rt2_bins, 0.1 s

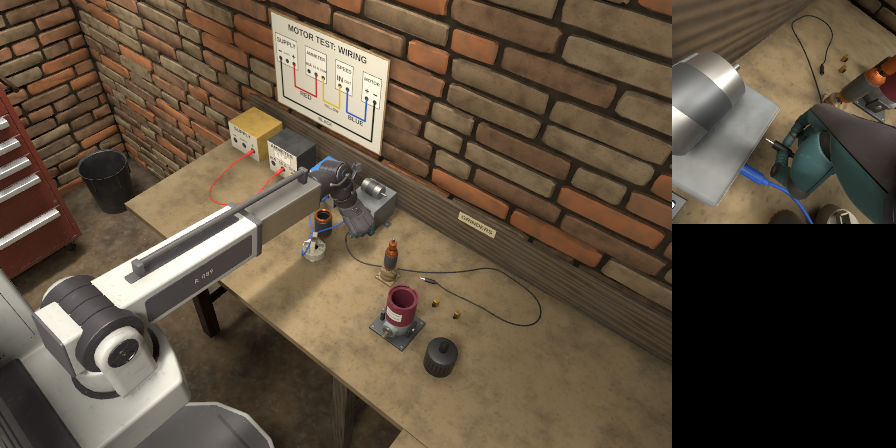R 759 -1 881, 16 32 -93, 7 -95 -31, 0, tips 19 37 104, 19 58 105, 7 33 74, -8 29 67, -17 31 59. Base. Camera -5 -612 1957, 50 46 -74, 68 -73 1

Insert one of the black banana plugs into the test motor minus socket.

0 131 128 128 128 128 128 255 128 128 128 128 128 128 128 128 128 128 128 128 128 128 128 128 128 128
